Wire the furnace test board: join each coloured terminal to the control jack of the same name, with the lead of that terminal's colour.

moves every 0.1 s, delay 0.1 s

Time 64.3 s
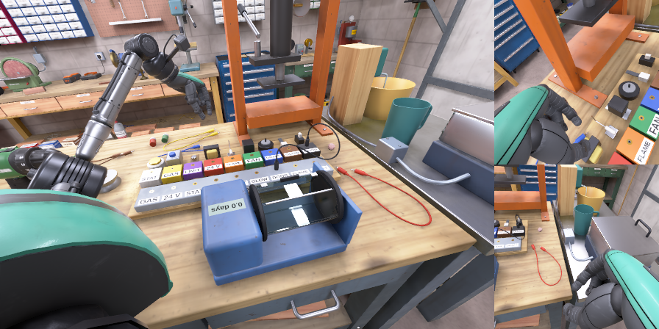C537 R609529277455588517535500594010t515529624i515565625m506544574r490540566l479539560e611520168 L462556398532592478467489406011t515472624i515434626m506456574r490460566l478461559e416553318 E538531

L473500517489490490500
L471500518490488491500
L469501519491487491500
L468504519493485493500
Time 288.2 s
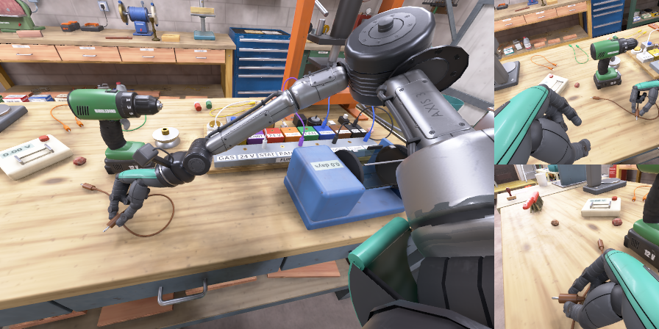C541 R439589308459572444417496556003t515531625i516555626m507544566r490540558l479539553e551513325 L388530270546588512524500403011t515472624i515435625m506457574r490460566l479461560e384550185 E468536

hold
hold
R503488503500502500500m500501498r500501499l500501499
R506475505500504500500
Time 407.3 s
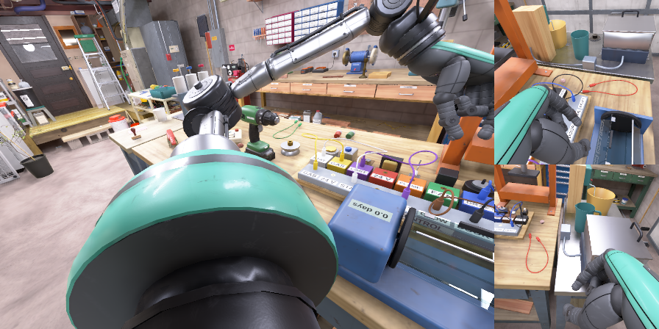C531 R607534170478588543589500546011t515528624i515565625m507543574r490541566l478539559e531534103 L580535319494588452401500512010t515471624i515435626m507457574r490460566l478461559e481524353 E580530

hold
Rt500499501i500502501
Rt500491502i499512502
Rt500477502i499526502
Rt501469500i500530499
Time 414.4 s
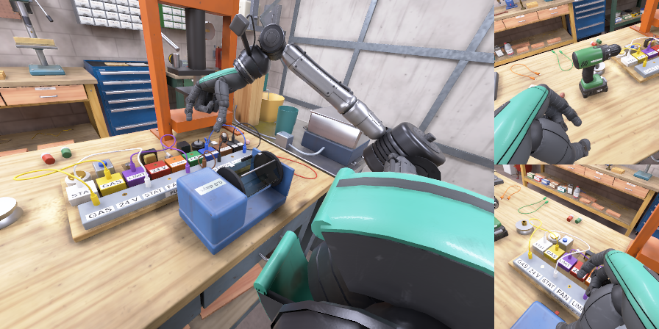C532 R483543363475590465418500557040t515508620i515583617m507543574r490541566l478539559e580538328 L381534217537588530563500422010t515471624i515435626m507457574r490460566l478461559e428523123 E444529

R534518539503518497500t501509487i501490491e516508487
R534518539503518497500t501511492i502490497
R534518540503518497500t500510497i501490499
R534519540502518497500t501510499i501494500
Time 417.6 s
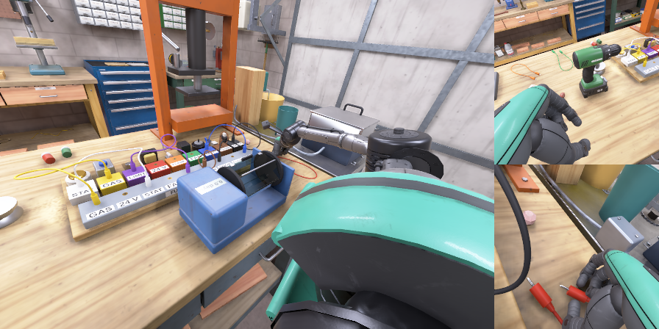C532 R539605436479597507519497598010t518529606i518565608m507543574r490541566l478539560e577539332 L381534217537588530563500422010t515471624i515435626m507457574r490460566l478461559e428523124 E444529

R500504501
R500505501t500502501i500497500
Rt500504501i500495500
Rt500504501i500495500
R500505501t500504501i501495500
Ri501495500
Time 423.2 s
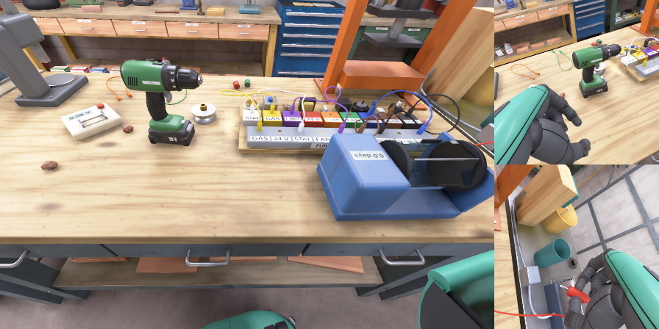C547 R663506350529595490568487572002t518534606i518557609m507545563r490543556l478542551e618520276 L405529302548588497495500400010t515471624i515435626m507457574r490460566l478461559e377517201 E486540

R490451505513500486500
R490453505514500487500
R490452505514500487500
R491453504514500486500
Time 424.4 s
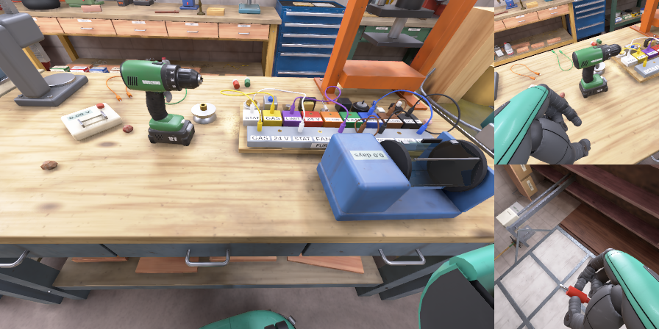C547 R652442357576553538537417541002t518534606i518557609m507545563r490543556l478542551e611508282 L405528302548588497495500400010t515471624i515435626m507457574r490460566l478461559e377517201 E486540

R455476499507496491500
R449487497503495494500
R450496495499495497500
R469500497i501493496l500500499
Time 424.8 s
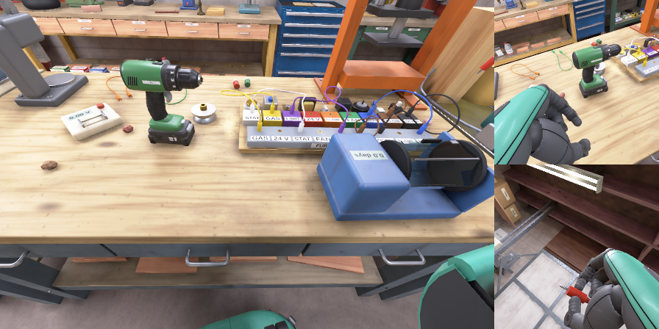C547 R631430356579537548523409533002t518534606i518557609m507545563r490543556l478542551e608507285 L405529302548588497495500400010t515471624i515435626m507457574r490460566l478461559e377517201 E486540

R490500499t500506497
R501500500500500500500t499505498i501494497
Rt499503499i501495498l501500500
Rt500502499i501496498m500499501r500499501l501499502
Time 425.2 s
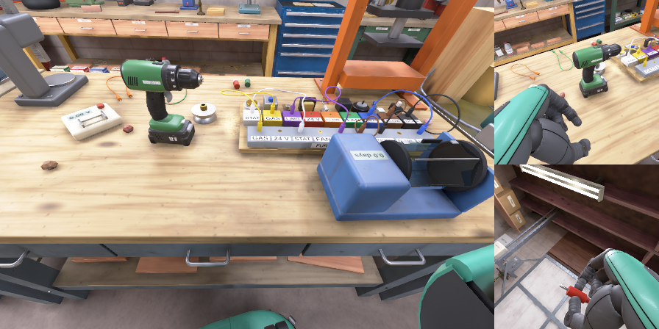C547 R626430356579537549522409535002t518534606i518557609m507545563r490543556l478542551e607506286 L405529302548588497495500400010t515471624i515435626m507457574r490460566l478461559e377517201 E486540

Rm500499502r500499502
Rt500503498m500499503r500499502l501499502
R491500499500499500500r500500502e501497497
R470499497499497499500
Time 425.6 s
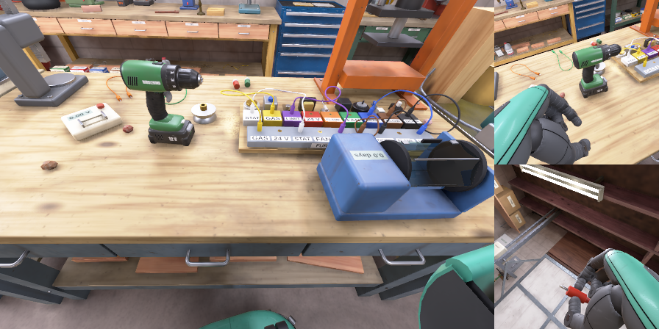C547 R626430356579537549522409535002t518534607i519557609m507544565r490542558l478541552e607507285 L405529302548588497495500400010t515471624i515435626m507457574r490460566l478461559e377517201 E486540

R452499494498496498500
R444499494498495497500l500500501
R444498495499495497500i501495497
R445499495499495497500t500504498i501494497r500500499
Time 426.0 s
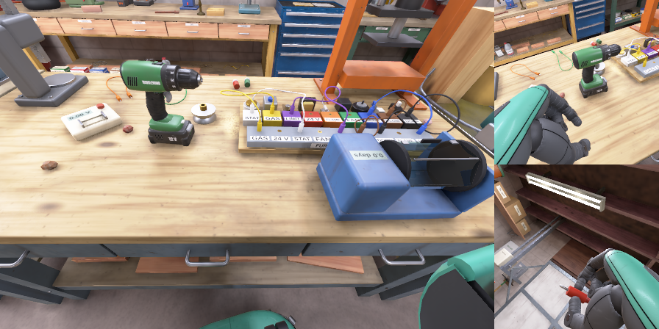C547 R606430354577535553516409538002t518534606i519557609m507544566r490542559l479541554e603504288 L405529302548588497495500400010t515471624i515435626m507457574r490460566l478461559e377517201 E486540

R446499494499495497500t500503499i501496498l500500499e484489508
R447499494499495497500e483487507
R446499494499494498500e480487508
R445499494499494498500r500500501l501500501e477487509
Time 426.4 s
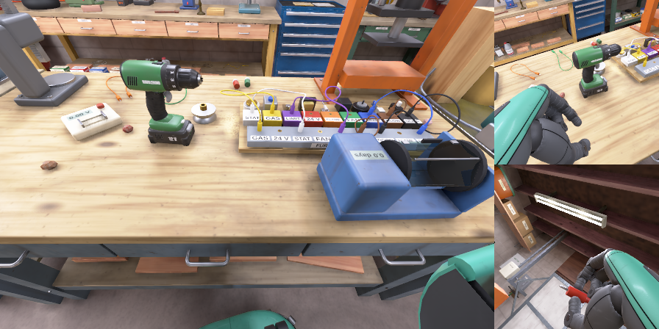C547 R582430352574532559509409539002t518533607i519557609m507544566r490542558l478541553e595499292 L405528302548588497495500400010t515471624i515435626m507457574r490460566l478461559e377517201 E486540

R445499494499495497500e475487509
R446499494499495497500
R447501494499493497500
R447502492500491498500
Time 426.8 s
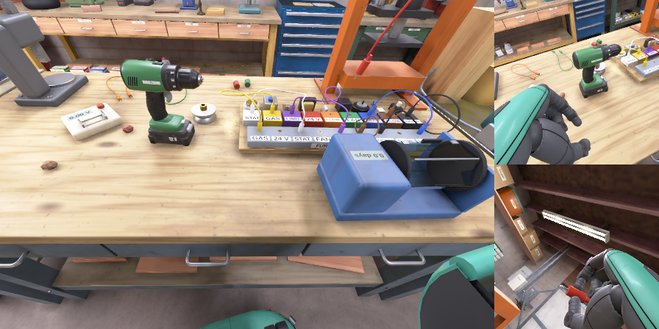C547 R561430350571530564503409541002t518533607i519557609m507544566r490542559l479541554e587495295 L405529302548588497495500400010t515471624i515435626m507457574r490460566l478461559e377517201 E486540

R447503491500489499500e477492505
R448505490500487499500e479493504
R449507488500486499500e481497505
R449508488500485500500e481498505
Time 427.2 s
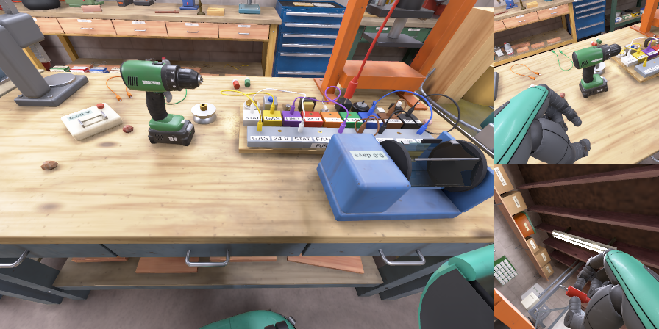C547 R535432346559529576492409540002t518533607i519557609m507544566r490542559l479541554e575491298 L405529302548588497495500400010t515471624i515435626m507457574r490460566l478461559e377517201 E486540

R449508488500484500500
R449508487500483500500
R450509488500483500500
R450508489500483501500e480501504
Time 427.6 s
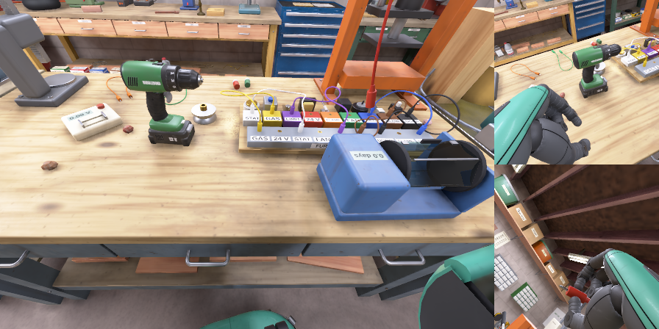C547 R511436341539528587483409537002t518533607i519557609m507544566r490542559l479541554e566492301 L405529302548588497495500400010t515471624i515435626m507457574r490460566l478461559e377518201 E486540

R450508488500483501500e480501503
R450508488500484500500e479502503
R450509489500484500500e478504504
R449508489500483500500e478504503
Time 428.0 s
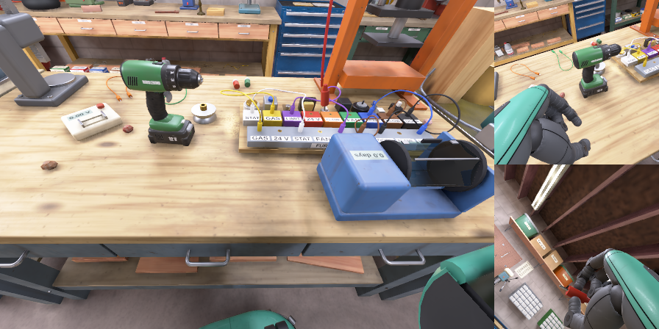C547 R492439337519529594476409533002t518533607i519557609m507544566r490542559l479541554e559492302 L405529302548588497495500400010t515471624i515435626m507457574r490460566l478461559e377517201 E486540

R450508489500483500500e478504502
R450509489500483500500
R450509489500483500500t500504497i500495497
R450509489500483500500t500504498i500496498
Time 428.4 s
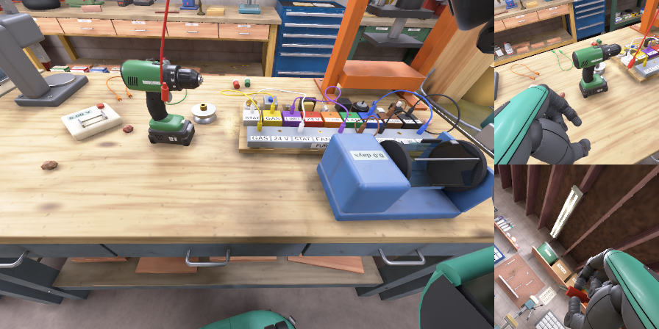C547 R466443331493529595467409525002t518533607i519557609m507544566r490542559l479541554e546495303 L405529302548588497495500400010t515471624i515435626m507457574r490460566l478461559e377517201 E486540

R451510490501484500500i500495498r500500499l500500499e480508501
R453516491501485500500t500505498i501494497m500500499e482509501
R462526494500489501500m500501498r500501498l500501498e488513504
R482539501500496501500t500506497i501493496m500501498
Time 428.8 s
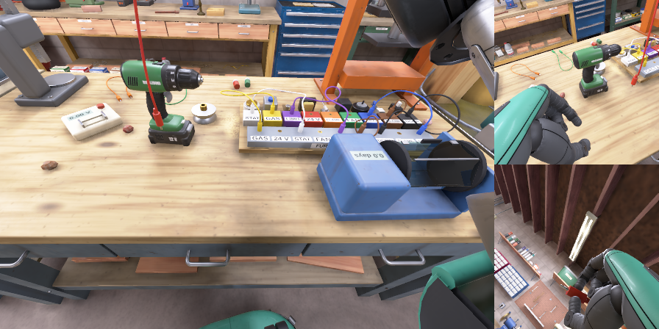C547 R444449327472529592463409517002t518534606i518557609m507544566r490542558l479541553e538499304 L405529302548588497495500400010t515471624i515435626m507457574r490460566l478461559e377517201 E486540

R501547506500503500500t500505497m500501498r499501498
R514550510500508500500t500506497l500500499
R520549511500510500500m500500499e513519510
R521549511500511499500e513518509
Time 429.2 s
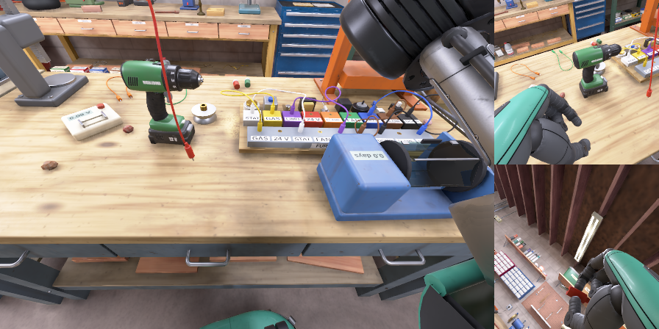C547 R444467329475528593464409518002t518534606i518557609m507545563r490543557l478541552e540507308 L405529302548588497495500400010t515471624i515435626m507457574r490460566l478461559e377518201 E486540

R521548510500511499500e511518507
R519545510500510500500e509517506
R518541510499510500500e508515505
R515534508499509500500
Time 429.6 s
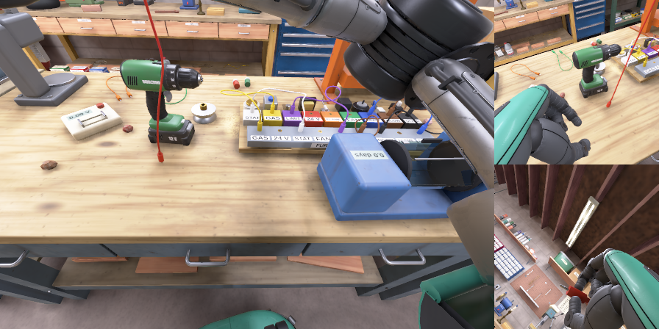C547 R454490334490528595467408523002t518534606i518557609m507545563r490543556l478541551e547516312 L405528302548588497495500400010t515471624i515435626m507457574r490460566l478461559e377517201 E486540

R512527506500507499500
R509521504500505499500
R506514503499503500500t500503499i501495498
R503506502i501496498m500500501r500499501l501500501
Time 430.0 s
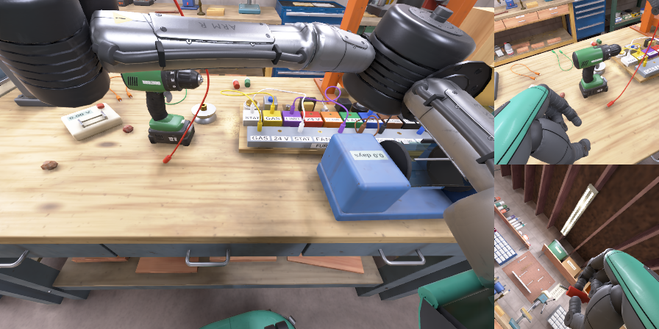C547 R459501337499528596469409527002t518534606i518557609m507545563r490543556l478541551e548521313 L405529302548588497495500400010t515471624i515435626m507457574r490460566l478461559e377518201 E486540

Rm500499502r500499502l501500502
Rm500499503
Rl500499501
hold
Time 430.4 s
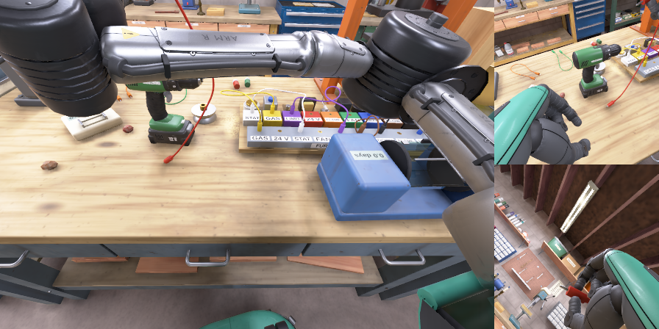C547 R459502337499529596470409527002t518534607i519557609m507544566r490542558l478541553e548521313 L405529302548588497495500400010t515471624i515435626m507457574r490460566l478461559e377517201 E486540

hold
R501500499
hold
hold
hold
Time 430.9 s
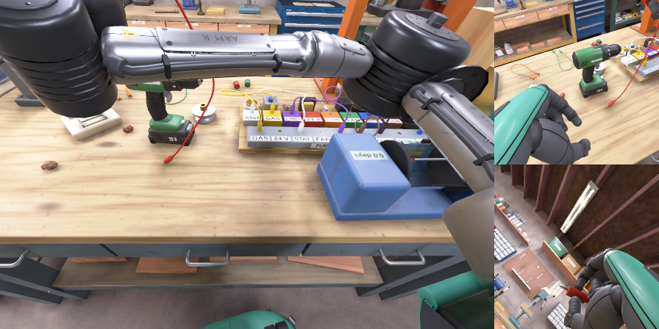C547 R460502337499529596469409527002t518534607i519557609m507544566r490542558l478540553e548521313 L405529302548588497495500400010t515471624i515435626m507457574r490460566l478461559e377517201 E486540

R500499500e502492499
Re504477496
Re504467493
Rm500500501r500500501l501500501e503465490
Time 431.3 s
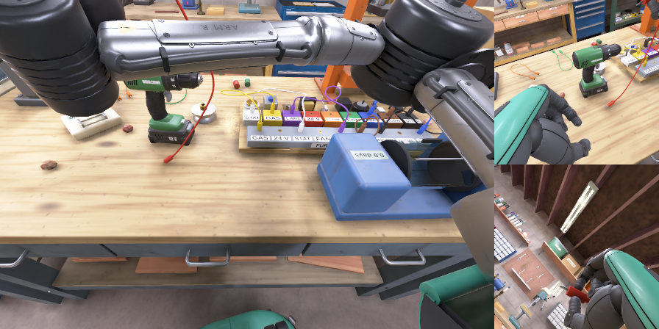C547 R460502337499529596469409527002t518534607i519557609m507544566r490542558l478540553e549516312 L405528302548588497495500400010t515471624i515435626m507457574r490460566l478461559e377517201 E486540

Re502463487
Re502464485
Rt500504498e500465483
Ri501495497m500500499r500500499l500501499e498466481
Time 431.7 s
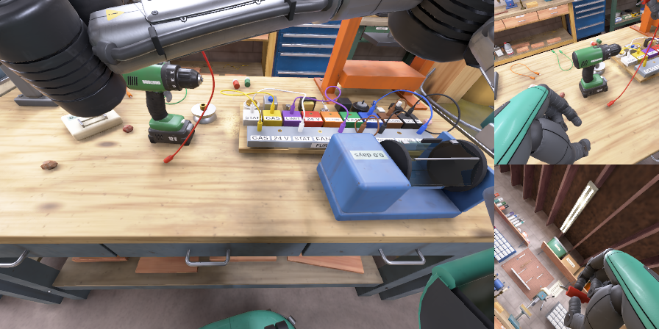C547 R460502337500528596470409527002t518534607i519557609m507544567r490542559l479540554e550497305 L405529302548588497495500400010t515471624i515435626m507457574r490460566l478461559e377517201 E486540

Re497470481
Rm500500498
R500499499t500503498i500496498r500500499
Rm500501500
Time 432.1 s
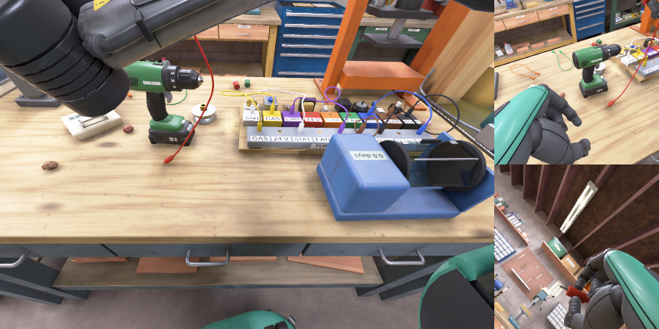C547 R460502337500529596469409527002t518534606i518557609m507544565r490542558l478541553e550490300 L405529302548588497495500400010t515471624i515435626m507457574r490460566l478461559e377518201 E486540

Rm500500501r500500501
Rl501499501
hold
R500501499
R501506498498499498500
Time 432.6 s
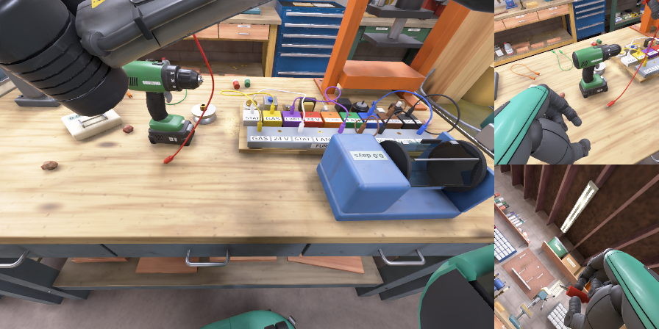C547 R460502337500529596469409527002t518534606i518557609m507544566r490542559l479540554e549490300 L405529302548588497495500400010t515471624i515435626m507457574r490460566l478461559e377518201 E486540

R501513497495497497500e506501501
R501519496492495496500e509502502
R501525494489493495500e512506505
R502530492487492495500e514508506
